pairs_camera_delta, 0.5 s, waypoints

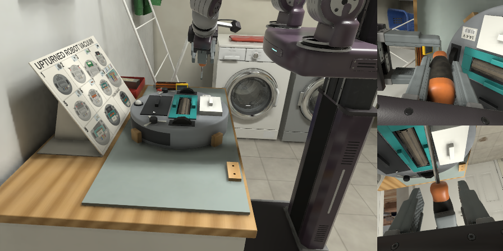R 48 -230 913, -6 95 -31, 100 5 -3, 52. L 47 -229 875, 2 36 93, -17 92 -35, 30. Base. Camera 436, 3 -89 -46

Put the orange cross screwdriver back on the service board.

R: position x=+0 y=+13 z=-3 rotation rx=-0.1 ry=-0.2 rz=+0.7 grip=-40 | L: position x=+0 y=+0 z=+0 rotation rx=+0.1 ry=+0.0 rz=+0.0 grip=-9 | base forward=+0 left=+0 turn_left=+0.0
